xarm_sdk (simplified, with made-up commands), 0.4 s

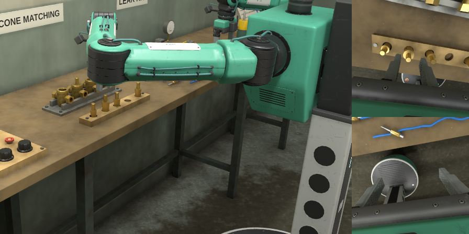R 423 -267 147, 0 0 -100, 0 -100 0, 110. L 572 286 104, 0 0 -100, 0 -100 0, 37. Base. Camera -414 1454 659, 47 -79 -40, -84 -54 6
right.set_servo_cartesian([423.3, -266.9, 147.2, -180.0, 0.1, 0.0])
right.set_gripper_position(850)
left.set_servo_cartesian([572.3, 285.8, 104.4, 179.7, -0.2, 0.1])
left.set_gripper_position(284)
base.move(0.0, 0.0, 0.0)

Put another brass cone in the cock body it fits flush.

right.set_servo_cartesian([423.8, -267.2, 146.8, -180.0, 0.2, 0.0])
left.set_servo_cartesian([563.6, 287.9, 102.0, 179.7, 0.2, 0.0])
